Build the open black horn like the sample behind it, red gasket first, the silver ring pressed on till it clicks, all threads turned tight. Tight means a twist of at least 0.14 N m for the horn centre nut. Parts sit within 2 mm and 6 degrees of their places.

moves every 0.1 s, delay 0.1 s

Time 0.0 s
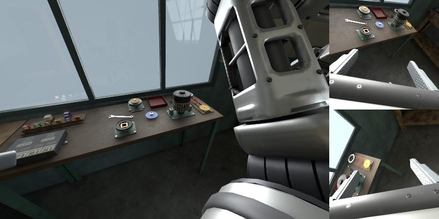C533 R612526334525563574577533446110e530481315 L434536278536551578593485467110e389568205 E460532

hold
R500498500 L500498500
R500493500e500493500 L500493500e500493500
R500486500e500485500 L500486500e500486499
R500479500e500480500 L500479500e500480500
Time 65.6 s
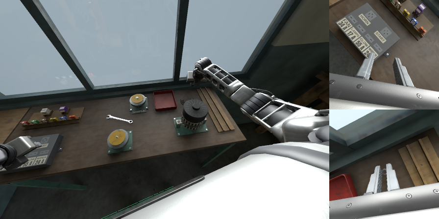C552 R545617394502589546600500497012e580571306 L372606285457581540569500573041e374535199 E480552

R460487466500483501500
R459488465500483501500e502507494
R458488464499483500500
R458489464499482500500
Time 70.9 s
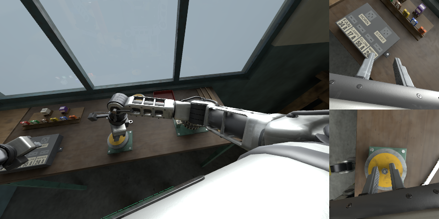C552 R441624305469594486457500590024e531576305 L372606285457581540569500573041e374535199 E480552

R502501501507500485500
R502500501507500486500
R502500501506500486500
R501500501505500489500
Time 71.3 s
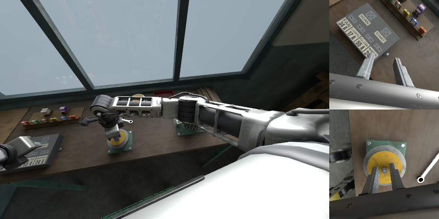C552 R442624305490599495457500590024e521570305 L372606285457581540569500573041e374535199 E480552

R501500501504496493500
R501500500503477496500
R500500500501456499500
R500500500500446500500e499493505
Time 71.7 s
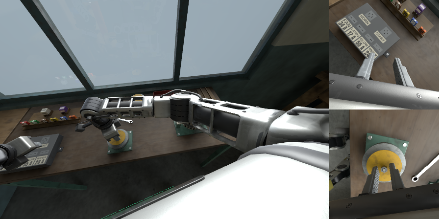C552 R442624305500600500437500578024e514566304 L372606285457581540569500573041e374535199 E480552

R500500500500446500500
R500500500500455500500
R500500500499468500500
R500500500499483500500
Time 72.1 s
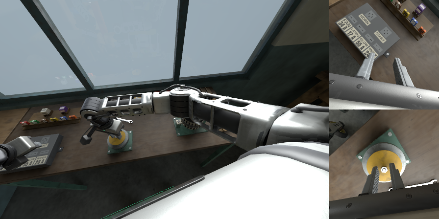C552 R442624306500600500402500518024e514563307 L372606285457581540569500573041e374535199 E480552

R500500500500494500500
hold
R500500500500500500476
hold
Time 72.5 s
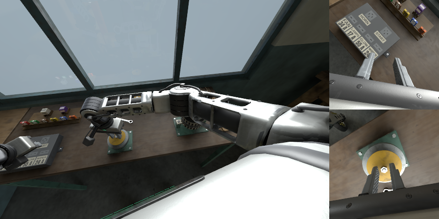C552 R442624306500600500400500508021e514562307 L372606285457581540569500573041e374535199 E480552

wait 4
R500501500
R500501500500504500500
R500502500500521500500
R500502500500540500500
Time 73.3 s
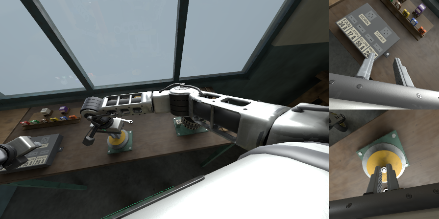C552 R442624306500600500400500510012e514562307 L372606285457581540569500573041e374535199 E480552

R500502500500552500500e501511493
R500502500500556500500
R500502500500556500500
R500502500500556500500
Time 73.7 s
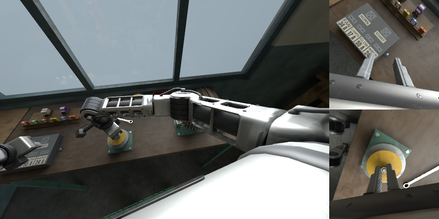C552 R442625306500600500430500571012e514566305 L372606285457581540569500573041e374535199 E480552

R500502500500557500500e500512491
R500502500500557500500
R500502500500557500500
R500501500500557500500e500506495
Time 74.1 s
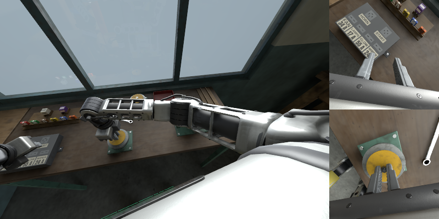C552 R442624306500600500505500600012e514570302 L372606285457581540569500573041e374535199 E480552

R500501500500557500500 L500500500
R500501500500556500500e500501499
R500501500500556500500e500498502
R500501500500556500500
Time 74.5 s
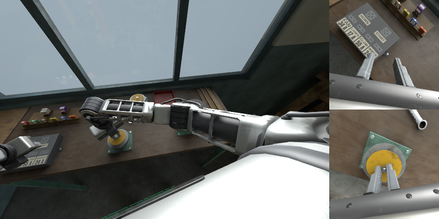C552 R442624306500600500577500563012e514572300 L372606285457581540569500573041e374535199 E480552

R500501500500556500500e500501499
R500501500500557500500e500500500
R500501500500557500500e501499501
R500501500500556500500e501500500
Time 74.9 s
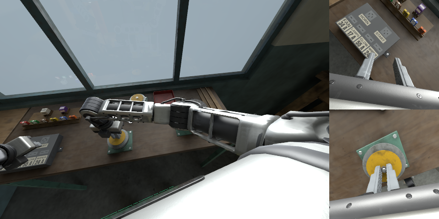C552 R442624306500600500599500485012e514572300 L372606285457581540569500573041e374535199 E480552

R500501500500556500500e501500500
R500501500500554500500
R500501500500541500500
R500501500500525500500
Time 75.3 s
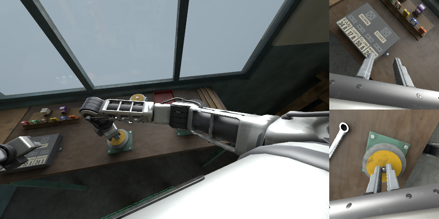C552 R442624306500600500556500417012e514572300 L372606285457581540569500573041e374535199 E480552

R500501500500512500500
hold
hold
R500501500500500500512
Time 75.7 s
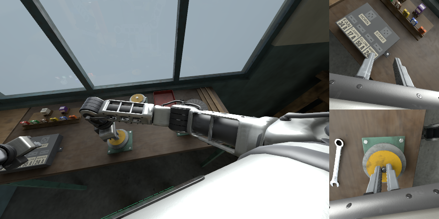C552 R442624306500600500535500406012e514573298 L372606285457581540569500573041e374535199 E480552

hold
hold
hold
hold
hold
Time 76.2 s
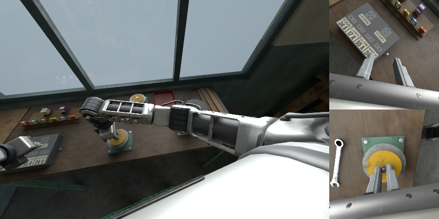C552 R442624306500600500534500406012e514573298 L372606285457581540569500573041e374535199 E480552

hold
hold
R500500500500496500500
R500500500500476500500
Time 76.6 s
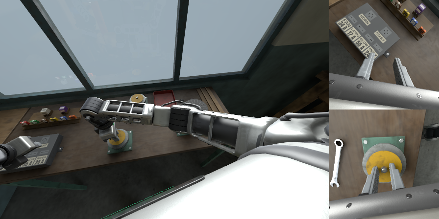C552 R442625306500600500535500406024e514573298 L372606285457581540569500573041e374535199 E480552

R500500501500456500500
R500499500500446500500
R500499500500444500500
R500500500500444500500
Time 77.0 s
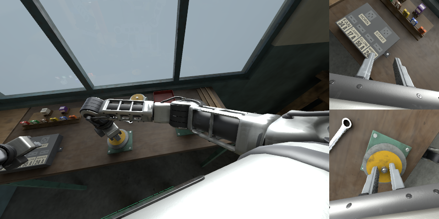C552 R442625306500600500578500438024e514570301 L372606285457581540569500573041e374535199 E480552

R500500500500444500500
R500500500500444500500
R500500500500444500500
R500500500500444500500
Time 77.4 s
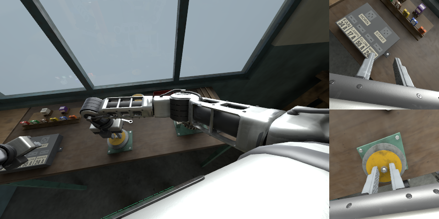C552 R442625306500600500599500516024e514565305 L372606285457581540569500573041e374535199 E480552

R500499500500444500500
R500499500499444500500
R500500500499444500500e499494503
R500500501500444500500
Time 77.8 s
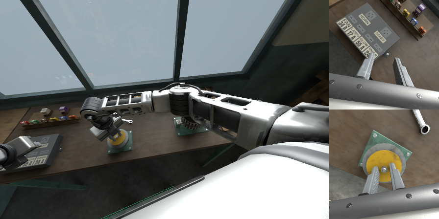C552 R442624305500600500554500584024e514561308 L372606285457581540569500573041e374535199 E480552

R500500500500444500500
R500500500500444500500
R500500500500444500500
R500499500500444500500
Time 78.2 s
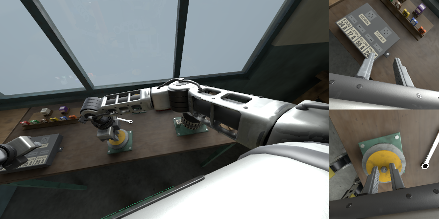C552 R442625306500600500474500597024e513558309 L372606285457581540569500573041e374535199 E480552

R499499500500444500500
R500500500500444500500
R500500500500444500500
R500500500500444500500
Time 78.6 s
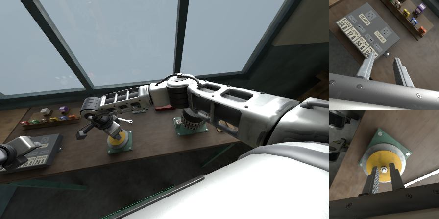C552 R442624306500600500411500546024e513555310 L372606285457581540569500573041e374535199 E480552

R500500500500444500500
R500500500499444500500e500498501
R500500500500445500500
R500500500500454500500
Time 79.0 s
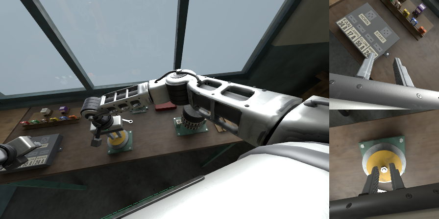C552 R442624306500600500406500465024e512552311 L372606285457581540569500573041e374535199 E480552

R500499500500466500500
R500499500500481500500
R500500500
hold
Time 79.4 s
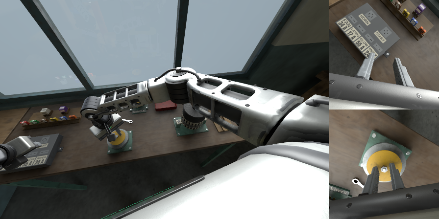C552 R442624306500600500436500423024e512551311 L372606285457581540569500573041e374535199 E480552

R500500500500500500476
R500500500
hold
hold
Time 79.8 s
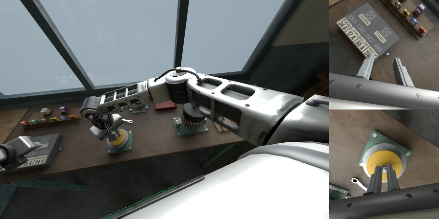C552 R442624306500600500437500422012e512551311 L372606285457581540569500573041e374535199 E480552

R500500500500504500500
R500500500500524500500
R500500500500544500500
R500500500500554500500
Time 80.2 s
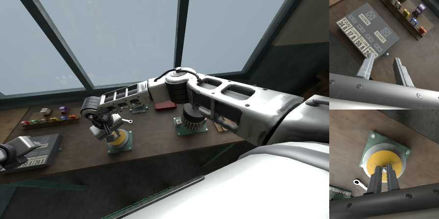C552 R442624306500600500426500433012e512551311 L372606285457581540569500573041e374535199 E480552

R500500500500556500500
R500500500500556500500
R500500500500556500500
R500501500500556500500e502509497
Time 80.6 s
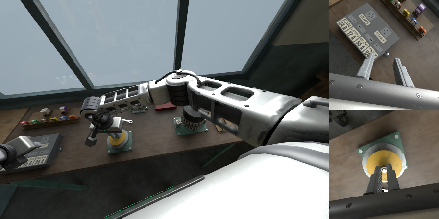C552 R442624306500600500400500507012e512553311 L372606285457581540569500573041e374535199 E480552

R500501500500556500500
R500501500500556500500
R500501500500556500500
R500501501500556500500
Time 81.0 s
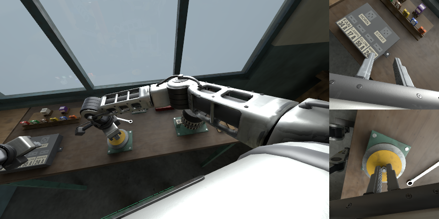C552 R442624306500600500431500572012e513556310 L372606285457581540569500573041e374535199 E480552

R500500501500557500500
R500500501500557500500
R500501501500556500500e502511495
R500501501500556500500
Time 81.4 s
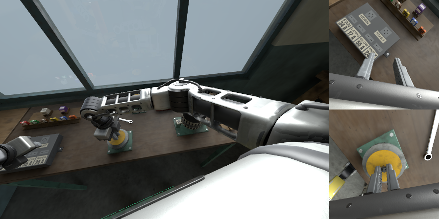C552 R442624306500600500518500598012e514559309 L372606285457581540569500573041e374535199 E480552

R500501501500556500500
R500501501500556500500
R500501501500556500500
R500501501500556500500
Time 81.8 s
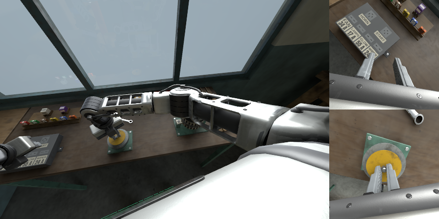C552 R442624306500600500585500553012e514563306 L372606285457581540569500573041e374535199 E480552

R500501501500556500500
R500501501501556500500e500512491
R500501501500556500500
R500501500500556500500
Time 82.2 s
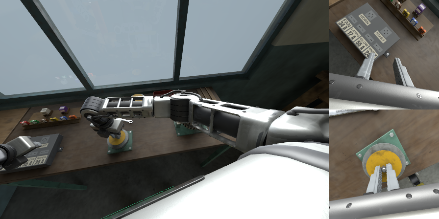C552 R442624306500600500599500484012e514568304 L372606285457581540569500573041e374535199 E480552

R500501500500555500500
R500501500500546500500
R500501500500534500500
R500501500500519500500
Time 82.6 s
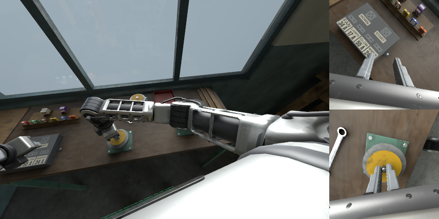C552 R442624306500600500550500414012e514572300 L372606285457581540569500573041e374535199 E480552

hold
hold
R500501500500500500512
hold
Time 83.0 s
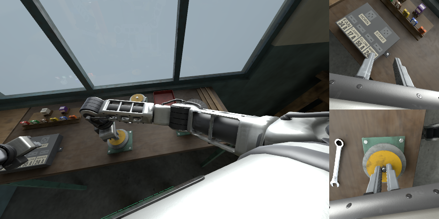C552 R442624306500600500535500406012e514572299 L372606285457581540569500573041e374535199 E480552

hold
hold
R500499500500496500500
R500499500500476500500
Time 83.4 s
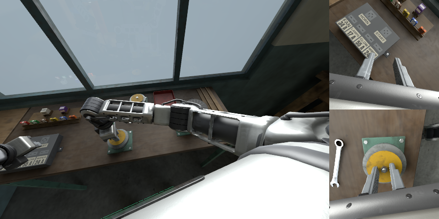C552 R442625306500600500535500406024e514572299 L372606285457581540569500573041e374535199 E480552

R500500500500456500500
R500500500500446500500
R500500500500444500500
R500500500500444500500
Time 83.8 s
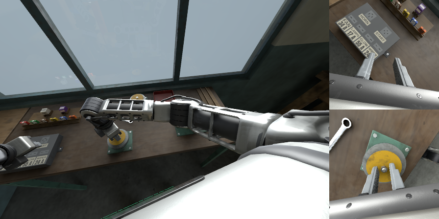C552 R442625306500600500578500438024e514569302 L372606285457581540569500573041e374535199 E480552

R500500500500444500500
R499499500500444500500e500493505
R499499500500444500500
R500500500499444500500
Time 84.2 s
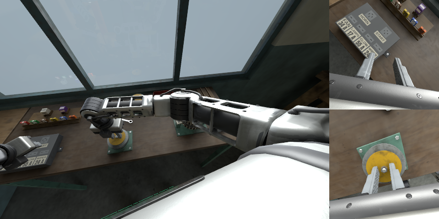C552 R442624306500600501599500516024e514565305 L372606285457581540569500573041e374535199 E480552

R500500501500444500500
R500500500500444500500
R500500500500444500500
R500500500500444500500
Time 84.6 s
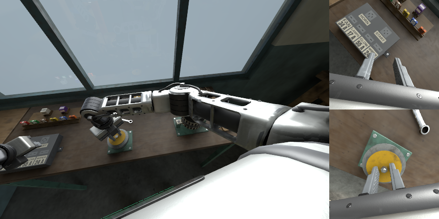C552 R442624306500600500554500584024e514561307 L372606285457581540569500573041e374535199 E480552

R500500500500444500500
R500500500500444500500
R500500500500444500500
R500500500500444500500
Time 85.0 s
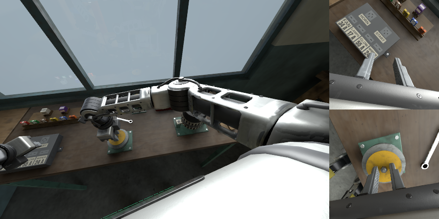C552 R442625306500600500474500597024e513557309 L372606285457581540569500573041e374535199 E480552

R500500500500444500500
R500499500500444500500
R500500500500444500500e499496501
R500500500500444500500
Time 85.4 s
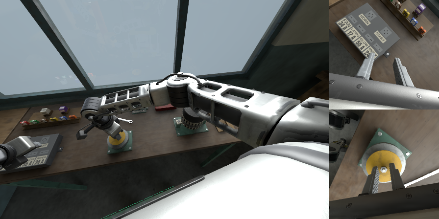C552 R442624306500600500411499546024e513554311 L372606285457581540569500573041e374535199 E480552

R500500500500444500500
R500500500500444500500
R500500500500445499500
R500500500500454499500
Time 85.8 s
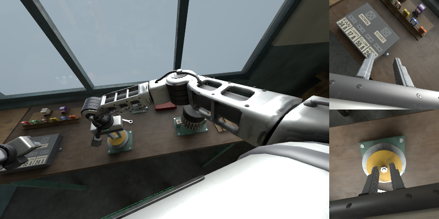C552 R442625306499600500406499465024e512552311 L372606285457581540569500573041e374535199 E480552

R499499500500466500500
R500500500500481500500
hold
hold
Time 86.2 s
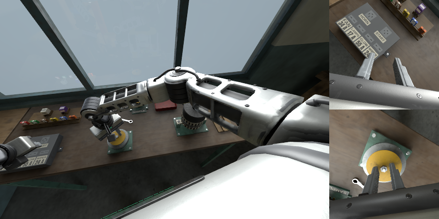C552 R442625306500600500436500423024e512550311 L372606285457581540569500573041e374535199 E480552

R500500500500500500476
hold
hold
hold
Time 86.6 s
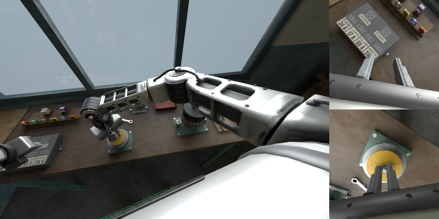C552 R442625306500600500437500423012e512550311 L372606285457581540569500573041e374535199 E480552

R500500500500504500500
R500500500500524500500
R500500500500544500500
R500500500500554500500e503508498
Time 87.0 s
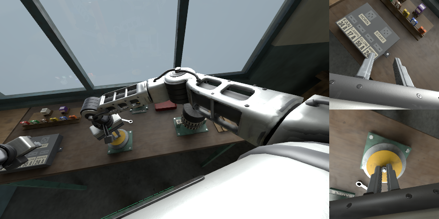C552 R442625306500600500420500440012e512551311 L372606285457581540569500573041e374535199 E480552

R500500500500556500500
R500500500500556500500
R500500500500556500500
R500500500500556500500
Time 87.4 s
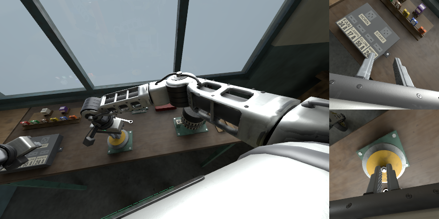C552 R442625306500600500402500518012e512554310 L372607285457581540569500573041e374535199 E480552

R500500500500556500500
R500500500500556500500
R500500500500556500500
R500500500500556500500
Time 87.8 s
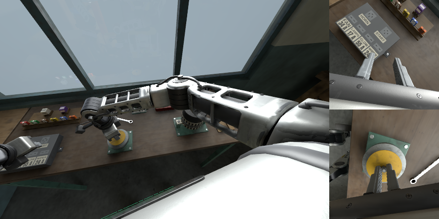C552 R442625306500600500447500585012e513556310 L372607285457581540569500573041e374535199 E480552

R500500500500556500500e502510496
R500500501500556500500
R500500501500556500500
R500500501500557500500
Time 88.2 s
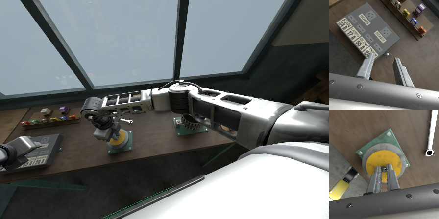C552 R442625305500600500517500599012e514560308 L372607285457581540569500573041e374535199 E480552

R500501501501557500500
R500501501501556500500
R499500500500556500500
R499500501500556500500
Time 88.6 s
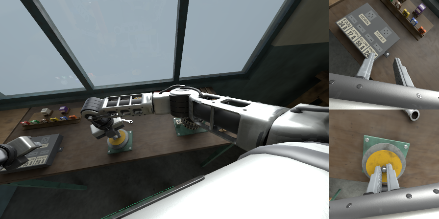C552 R442625306500600500585500553012e514563307 L372607285457581540569500573041e374535199 E480552

R500500501500556500500e501512492
R500500501500556500500
R500501500500556500500
R500501500500556500500
